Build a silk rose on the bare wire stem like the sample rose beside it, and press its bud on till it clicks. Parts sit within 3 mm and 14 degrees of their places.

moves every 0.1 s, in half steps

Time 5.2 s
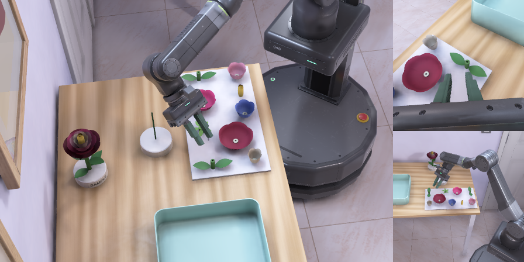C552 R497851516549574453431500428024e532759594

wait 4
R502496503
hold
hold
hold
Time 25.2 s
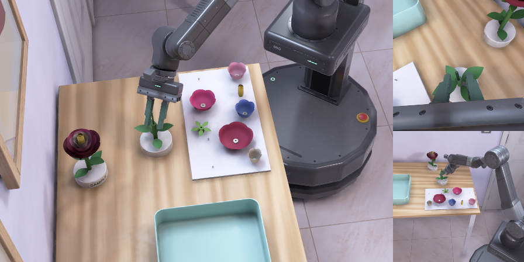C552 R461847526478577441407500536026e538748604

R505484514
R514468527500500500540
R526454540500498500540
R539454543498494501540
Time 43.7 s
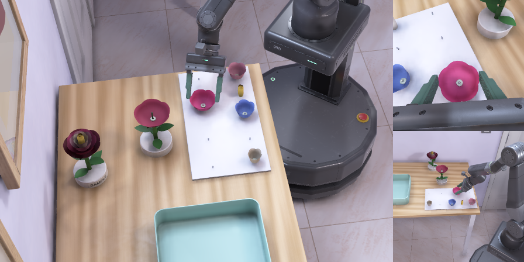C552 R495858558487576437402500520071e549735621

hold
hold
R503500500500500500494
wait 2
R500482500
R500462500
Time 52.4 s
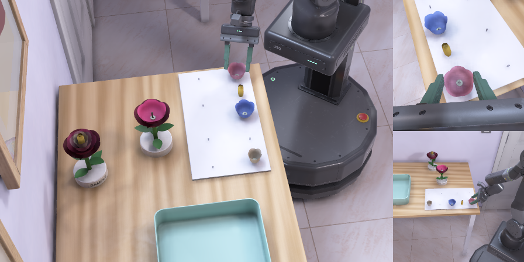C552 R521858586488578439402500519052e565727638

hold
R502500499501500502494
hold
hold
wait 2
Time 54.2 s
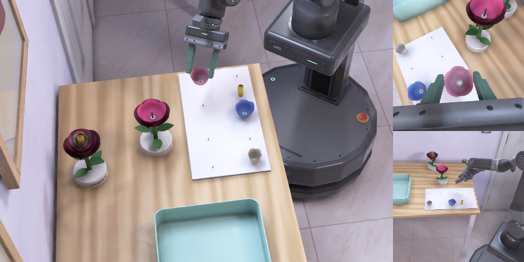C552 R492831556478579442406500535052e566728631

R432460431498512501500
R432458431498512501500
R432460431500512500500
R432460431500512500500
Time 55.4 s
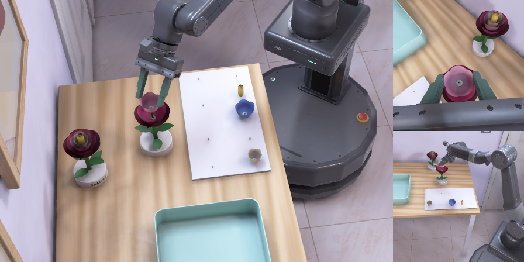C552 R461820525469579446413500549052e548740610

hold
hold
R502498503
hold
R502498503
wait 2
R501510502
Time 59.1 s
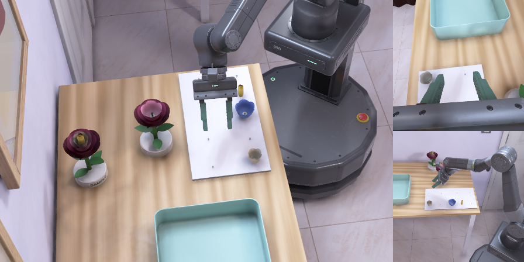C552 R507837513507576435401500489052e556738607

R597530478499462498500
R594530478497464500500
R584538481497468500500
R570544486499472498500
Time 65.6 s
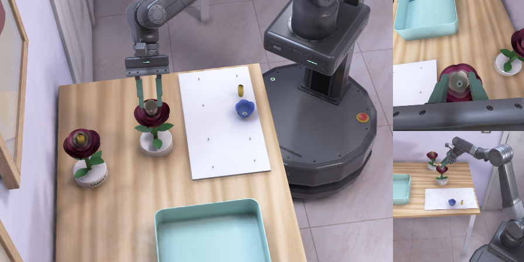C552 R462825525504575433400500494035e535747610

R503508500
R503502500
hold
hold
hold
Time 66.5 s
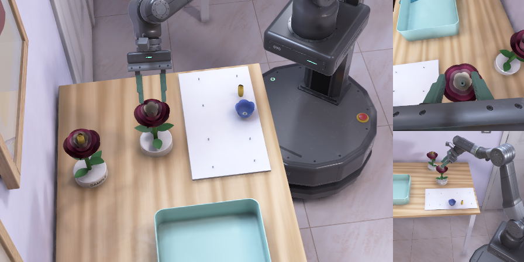C552 R465822528503575434400500496046e538744612

R583520555500508500500
R585528558503508500500
R584530556504508499500
R584528556504508499500
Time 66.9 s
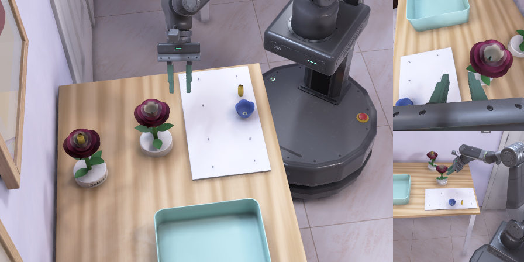C552 R483827540498576434400500502033e552734621

R582530558503508500500
R582530558502510499500
R584530556502510499500
R582528558503508500500
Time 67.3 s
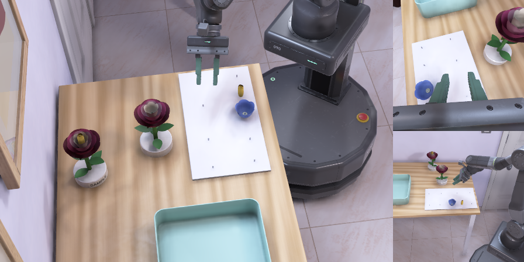C552 R501834552494576436400500510033e564729630

R584528556503508500500
R581532556502508499500
R575538551503508498500
R561544544504506499500
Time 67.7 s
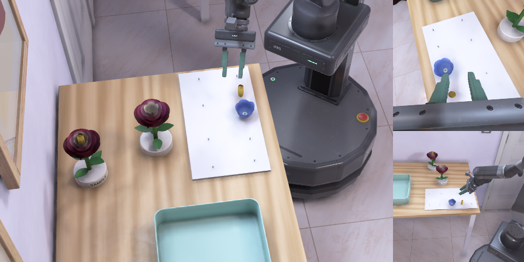C552 R518842564490577438401500516033e574726638

R538546526
R513542510500502500500
R500526500
R500508500
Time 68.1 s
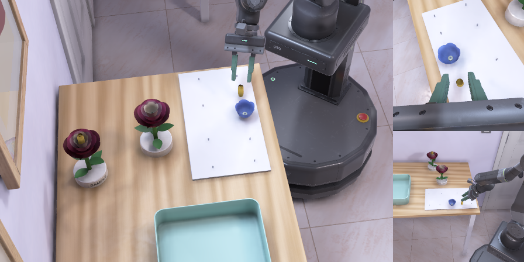C552 R523850567488578438402500518033e572726636

hold
hold
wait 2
R500500500
R499500498
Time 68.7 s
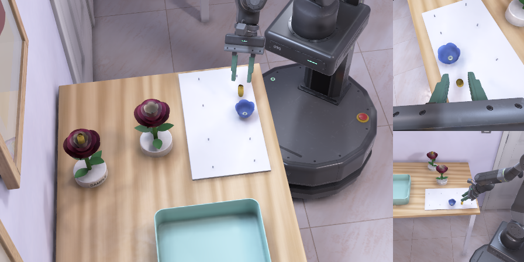C552 R523850567488578438402500518033e572726635

hold
hold
hold
R500514500
R502528499
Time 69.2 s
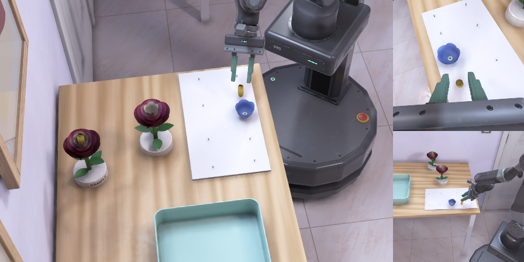C552 R523851567488578438402500518033e570727634

R502532499
R500526500
R498516501
hold
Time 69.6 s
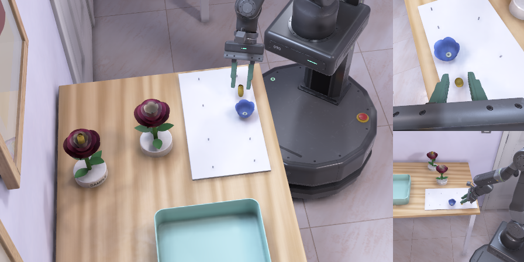C552 R522857567488578438402500518033e565728630

hold
R503498500500500500474
hold
hold
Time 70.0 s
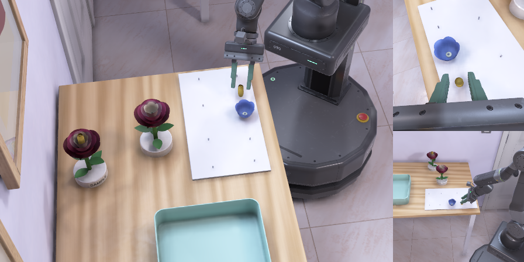C552 R523857567488578438402500518033e565728630

hold
hold
hold
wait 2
R500480500
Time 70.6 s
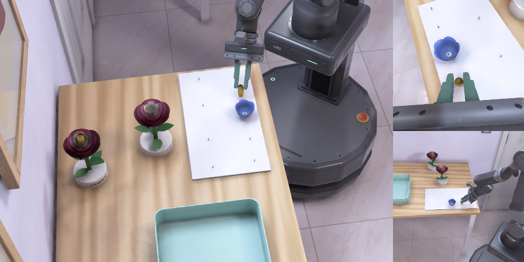C552 R523857567489578438402500518016e565728630

R499460498
R484444489
R466436476500502500500
R442438461500504500500
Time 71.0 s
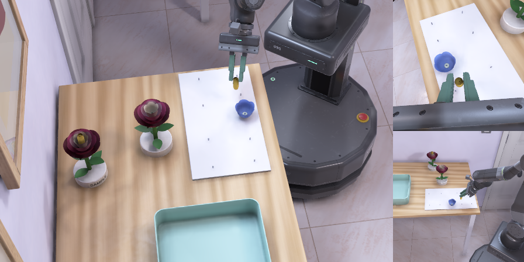C552 R517844563488578439402500519016e572726635

R427448451500506500500
R420454446500506500500
R419454444498506501500
R420452446498506501500
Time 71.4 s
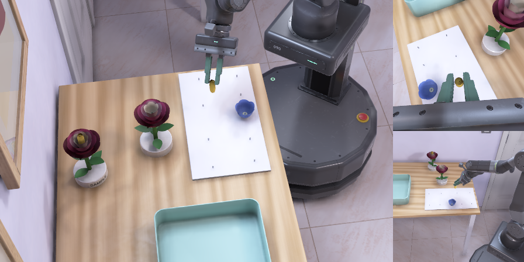C552 R500834551486578439403500523016e567728631

R420452446498504501500
R420452446498506501500
R418452447
R421452447500506500500
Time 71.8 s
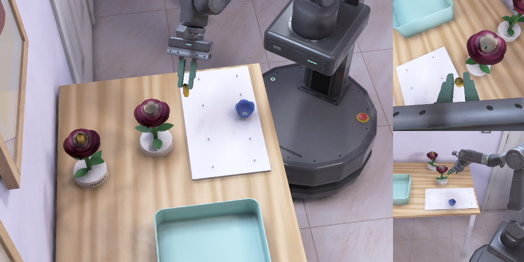C552 R482824539484578440404500526016e559732623

R421454447500506500500
R423458446500506503500
R427466451
R442482461498502501500
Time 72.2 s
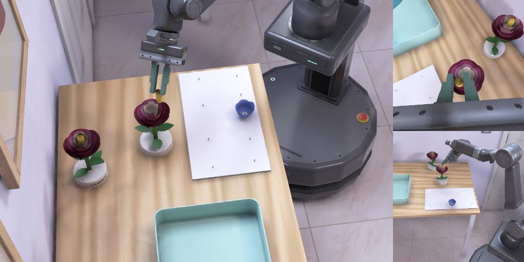C552 R465816528481578441404500530016e549738614

R460498475
R480502487
hold
hold
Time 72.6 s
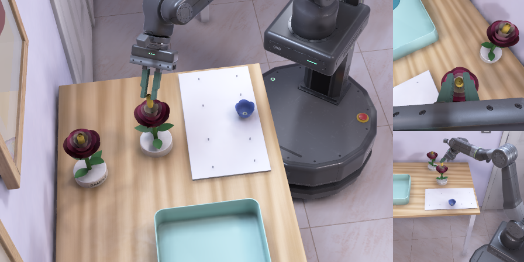C552 R461816525481578440405500530016e545741611

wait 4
R504498502
hold
hold
hold
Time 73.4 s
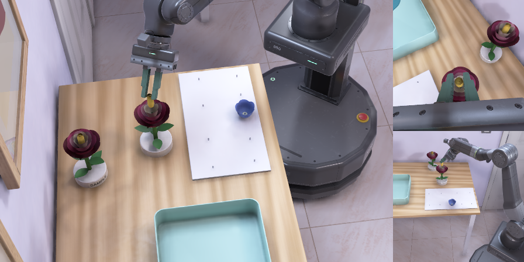C552 R461816525481578440405500530016e545741611

R501512502
R501528502
R502530499
R503522500
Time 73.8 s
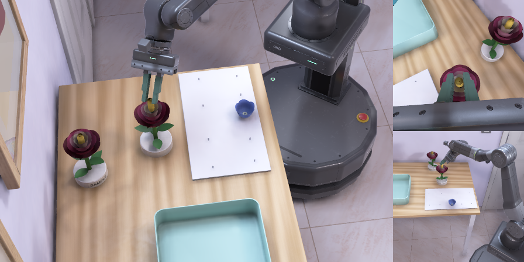C552 R461821525481578440405500530016e544742610

R503516500
R501512502
R501506502
hold
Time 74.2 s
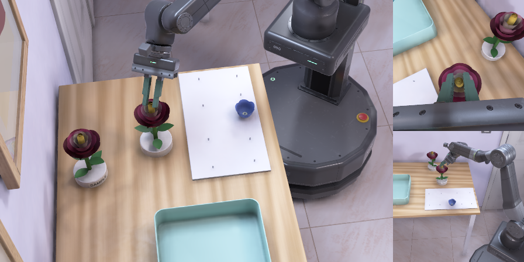C552 R461824525481578440405500530016e543742610

hold
R503504500
R503510500
R501512502
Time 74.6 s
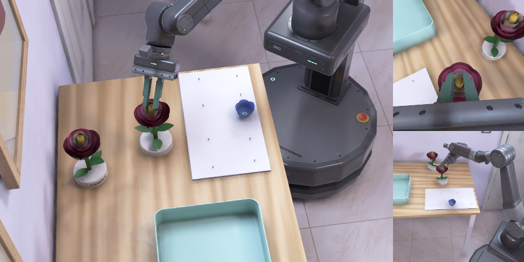C552 R461825525481578440405500530016e543743609

R501512502
hold
hold
R503506500
R503502500
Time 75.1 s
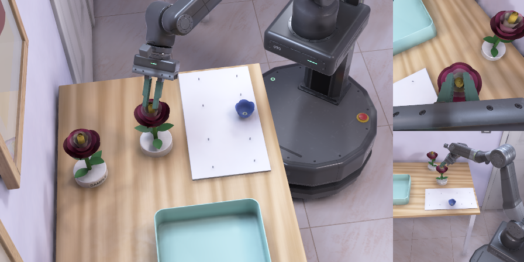C552 R461825525481577440405500530016e543743609

R503496500
R503492500
hold
hold
R503494500
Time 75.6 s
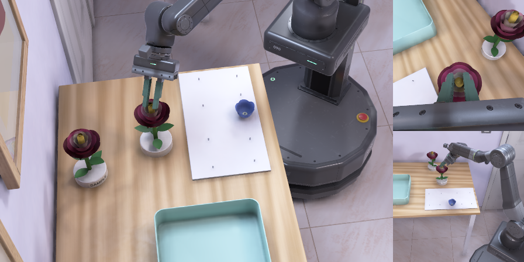C552 R461825525481578441405500530016e543743609

R502498503498500501520
hold
R503498500
hold
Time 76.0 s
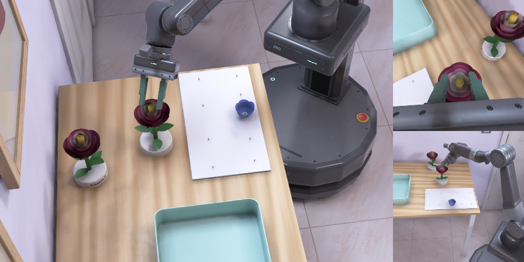C552 R461825525481578440405499530036e543743609

hold
R501500502
R501496502
R501480502
R502462503500500500540
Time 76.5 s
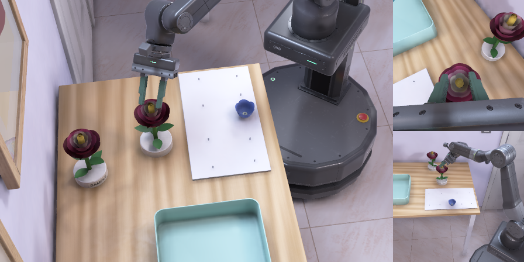C552 R461822525481578440405500530036e544742610

R507442515500500500540
R511432527500500500540
R515432542500500500540
R518442549500500500540
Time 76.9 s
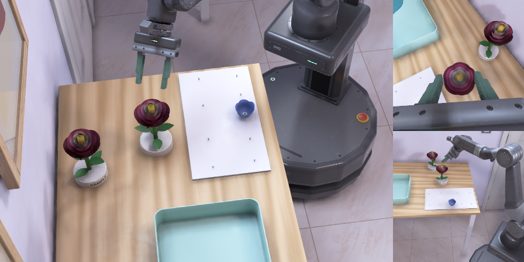C552 R464809532481578440405500530067e548738616

R515458542500500500523
R510472530
R507486515
hold
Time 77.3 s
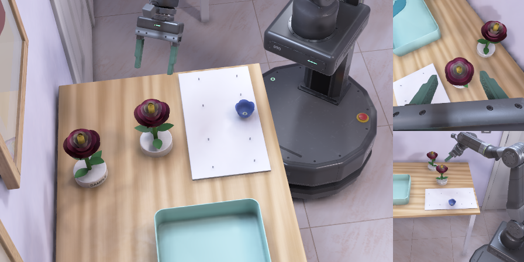C552 R465804537481578440405500530076e552734621

hold
hold
hold
hold
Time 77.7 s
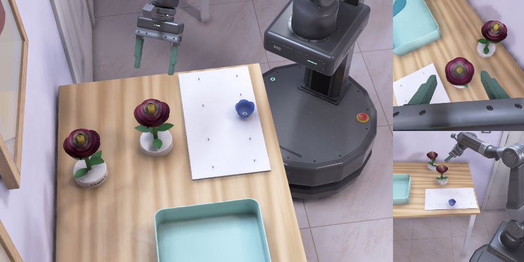C552 R465804537481578440405500530080e552734621

hold
hold
hold
hold
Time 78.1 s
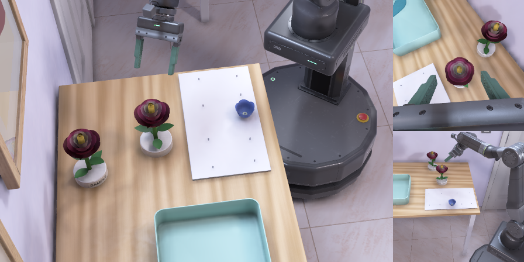C552 R465804537481578440405500530080e552734621

done
